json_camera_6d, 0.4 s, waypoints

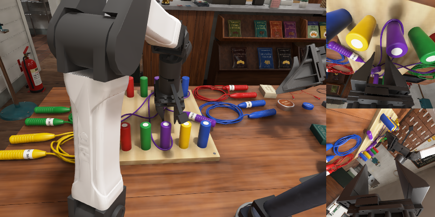R 339 -53 580, -94 19 28, -29 -4 -95, 75. L 18 36 614, -2 67 74, -100 4 -7, 30. Camera 416, 4 -84 -54
{"right": {"position": [0.339, -0.053, 0.580], "rotation": [0.168, 0.981, -0.097, -0.294, -0.044, -0.955], "gripper": 0.075}, "left": {"position": [0.018, 0.036, 0.614], "rotation": [0.075, 0.740, -0.668, -0.997, 0.040, -0.067], "gripper": 0.030}}

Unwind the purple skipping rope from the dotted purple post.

{"right": {"position": [0.339, -0.053, 0.580], "rotation": [0.168, 0.981, -0.097, -0.294, -0.044, -0.955], "gripper": 0.075}, "left": {"position": [0.017, 0.069, 0.637], "rotation": [0.074, 0.738, -0.671, -0.997, 0.039, -0.068], "gripper": 0.030}}
